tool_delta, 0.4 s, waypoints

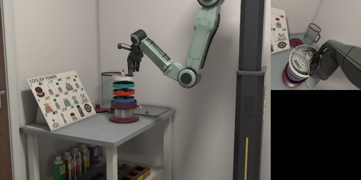R -32 296 2130, -11 99 1, -4 -2 100, 17, tips 23 30 129, 24 79 130, 8 52 82, -13 50 72. Camera 548, 0 17 98, 100 1 0

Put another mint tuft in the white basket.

R501503481500500500499t499501500i499501501m500500506r500499506
